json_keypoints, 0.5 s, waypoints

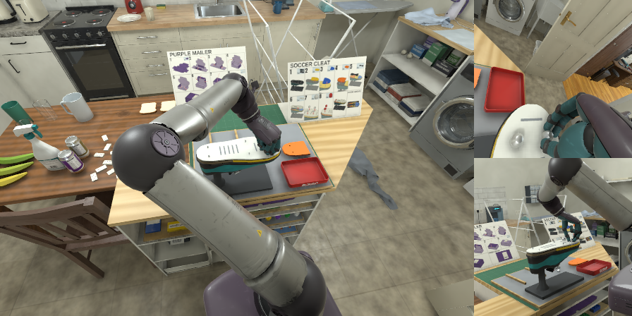R 455 -117 229, 0 1 -100, -68 -74 -1, 9, tips 17 33 125, 24 58 126, 6 57 125, -10 40 61, -21 40 55. Base. Camera 16 131 754, 62 -21 -76, -31 -95 0
{"arm": {"points": [454.8, -117.7, 348.9, 464.7, -106.1, 229.0, 445.0, -127.6, 228.8], "thumb": [17.3, 33.1, 124.6], "index": [23.7, 58.1, 125.7], "middle": [6.0, 56.5, 125.5], "ring": [-9.8, 40.5, 61.1], "little": [-20.7, 39.8, 55.3]}, "base": [0.0, 0.0, 0.000]}

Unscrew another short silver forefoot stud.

{"arm": {"points": [455.8, -118.6, 349.0, 451.5, -108.7, 229.1, 459.7, -126.9, 228.9], "thumb": [15.4, 49.2, 118.5], "index": [21.8, 49.0, 122.7], "middle": [5.5, 49.4, 122.4], "ring": [-9.7, 41.3, 56.8], "little": [-21.0, 40.5, 52.3]}, "base": [-0.1, -0.2, 0.000]}
